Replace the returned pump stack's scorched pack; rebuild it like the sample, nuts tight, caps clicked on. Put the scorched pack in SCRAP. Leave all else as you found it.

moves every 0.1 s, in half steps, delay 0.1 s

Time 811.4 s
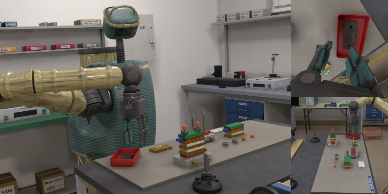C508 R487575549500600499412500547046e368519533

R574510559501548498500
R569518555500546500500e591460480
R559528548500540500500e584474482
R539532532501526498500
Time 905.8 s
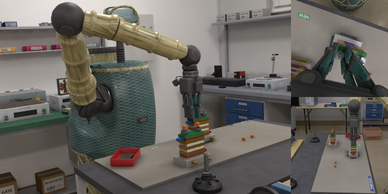C508 R542563585500600500588500547019e436465548

R503498499500606500500
R503498499500608500500e512444566
R503498499500608500500
R503498497500602500500e516446576
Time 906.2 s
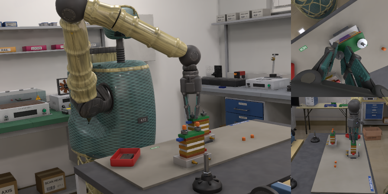C508 R542563585500600500595500468019e437452561

R503498497499584502500
R503498497499560502500e514468550
R503498497500532500500
hold
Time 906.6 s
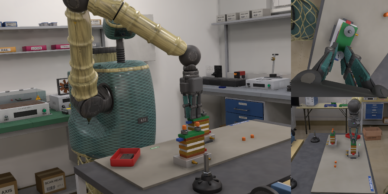C508 R542563585500600500557500418019e440443575

hold
R501498498500500500518
hold
hold
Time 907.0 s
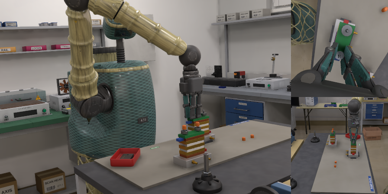C508 R543563585500600500553500415020e441442576

R502498501
R502500501500494500500
R500500500498470499500e495514475
R500500500498442499500
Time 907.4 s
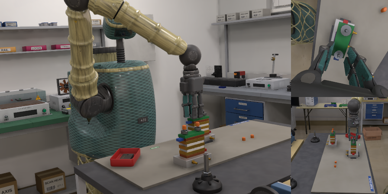C508 R543563584500600500554500416037e441442576

R500500500500416500500e486546433
R499502502500400500500e484558422
R500502500500394500500e487560425
R500500500500394500500e492560431
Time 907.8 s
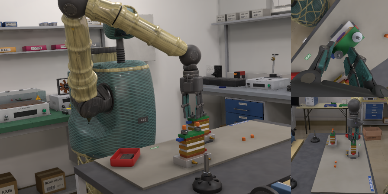C508 R543563584500600500592500460037e437451562

R501500503500394500500e493560438
R499500502500394500500e494558442
R500500500500394500500
R500500500500394500500e499556451
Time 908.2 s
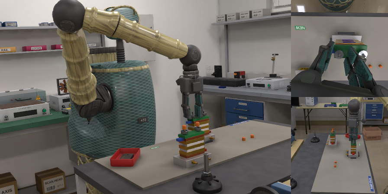C508 R543563584500600500592500539037e436464548

R501502503500394500500
R500502500500394500500e503554458
R499500502500392500500
R500500500500392500500e502552465
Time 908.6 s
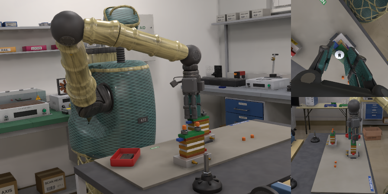C508 R543563584500600500535500594037e436476539

R502500501501394498500
R502500501501394498500e505550470
R499500502498394499500
R499502502500394500500e507546475
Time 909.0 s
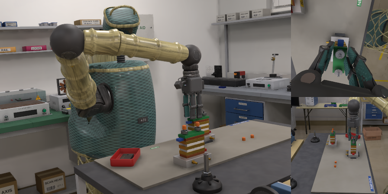C508 R543563584500600500455500589037e436487532

R499500502500394500500e507550475
R500500500500394500500
R500500500500392500500e507540481
R502500501501392498500e508546479
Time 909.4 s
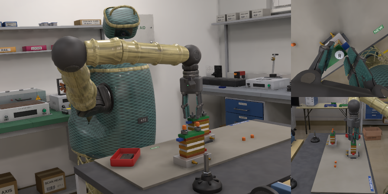C508 R543563584500600500404500529037e438496527

R500502500501394498500
R499502502500394500500e510540485
R501500503498394499500
R502500501500394500500e511538487
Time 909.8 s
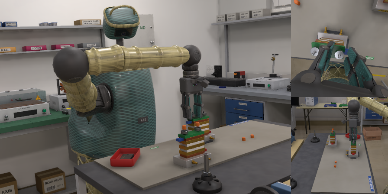C508 R543563584500600500413500450037e440505523

R500500500500392500500
R500500500501396498500e509538488
R499500502500416500500
R499500502500440500500
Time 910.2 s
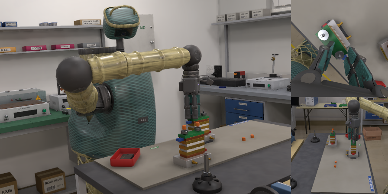C508 R543563584500600500476500403037e442513520

R502500501500468500500e503514497
hold
hold
hold
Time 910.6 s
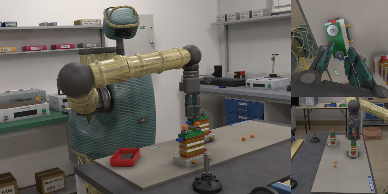C508 R543563584500600500504500400037e442516519

hold
hold
R499500502500500500463
hold
hold
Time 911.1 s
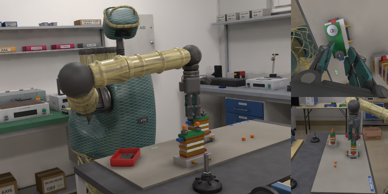C508 R543563584500600500504500400037e442516519

hold
hold
hold
R502500501500516500500
